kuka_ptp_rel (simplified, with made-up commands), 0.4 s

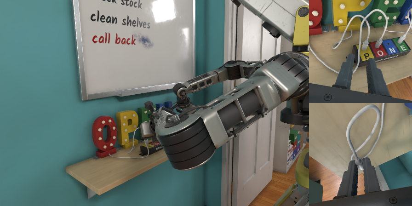R joints 91 16 -111 68 -97 92 -19, 533 -183 63, 0 -44 -90, 95 -28 14, 11. L joints 43 64 -61 118 38 -34 34, 505 184 98, 72 -44 -54, -53 -85 0, 22. Torso joints 385. Camera -43 813 381, 62 -76 -17, -78 -63 -4

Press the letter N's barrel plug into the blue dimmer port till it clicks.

R: PTP_REL {A1 2.35, A2 1.35, A3 4.48, A4 11.44, A5 1.18, A6 -5.49, A7 18.88}
R: GRIP(0.0)
L: PTP_REL {A1 5.76, A2 13.20, A3 -3.42, A4 -2.69, A5 26.97, A6 9.48, A7 -21.66}
